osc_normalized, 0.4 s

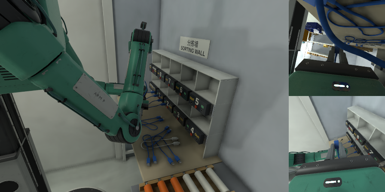R 502 194 464, 26 87 -42, 96 -28 0, 15. L 478 148 81, -40 -78 -48, 90 -44 -4, 15. Base. Camera 216 -633 605, 33 85 -42, 93 -36 1

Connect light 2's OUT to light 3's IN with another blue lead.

[0.010, -0.032, -0.069, -0.014, 0.006, -0.042, 1.00, 0.001, 0.005, 0.027, 0.061, -0.022, -0.044, 1.00, 0.000, 0.000, 0.000]
